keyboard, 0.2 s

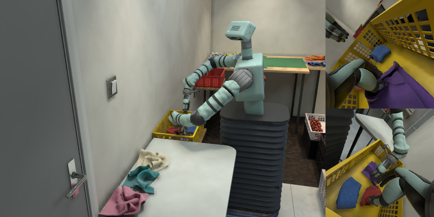R 145 824 2083, 4 99 9, -39 10 -92, 35, tips 13 16 105, 18 63 105, 3 63 105. L 98 957 1955, 2 100 4, -29 4 -96, 4, tips 13 -31 105, 18 -47 105, 4 -48 106. Base. Camera 997, -1 36 93, 100 3 0

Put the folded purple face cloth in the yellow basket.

R> x1 L> d1 w2 x4 thumb -1 10 3 index 0 -7 2 middle 0 -6 1
